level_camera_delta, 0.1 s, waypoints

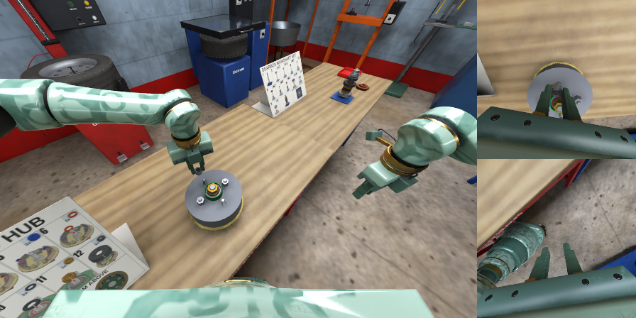R 345 395 213, 0 100 0, 93 0 36, 27. L -131 408 303, -1 100 1, 91 0 42, 20. Base. Head 0 50. Camera 584, 0 77 64, 100 0 0

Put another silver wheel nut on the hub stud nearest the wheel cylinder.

R500500501500500500500 L519520497500487499480 B500500500 E501499
